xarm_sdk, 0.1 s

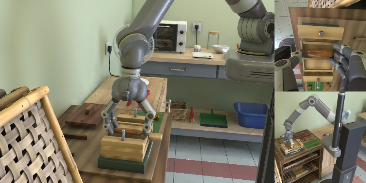R 458 417 119, 3 0 -100, 100 9 3, 96, tips 0 -63 176, 30 50 178, 0 57 178, -30 49 178. Base. Camera 185 1345 545, 24 -92 -30, -96 -26 3
arm.set_servo_cartesian([458.4, 416.6, 119.1, 178.2, -0.1, 94.9])
arm.set_gripper_position(538)
arm.move_thumb(0.0, -62.6, 175.7)
arm.move_index(30.3, 49.8, 178.1)
arm.move_middle(0.0, 57.2, 178.2)
arm.move_ring(-30.3, 48.6, 178.1)
base.move(0.0, 0.0, 0.0)

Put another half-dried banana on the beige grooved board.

arm.set_servo_cartesian([458.6, 416.9, 118.1, 178.1, -0.2, 94.9])
arm.set_gripper_position(555)
arm.move_thumb(0.0, -64.6, 175.7)
arm.move_index(30.3, 52.8, 178.1)
arm.move_middle(0.0, 59.2, 178.2)
arm.move_ring(-30.3, 51.6, 178.1)
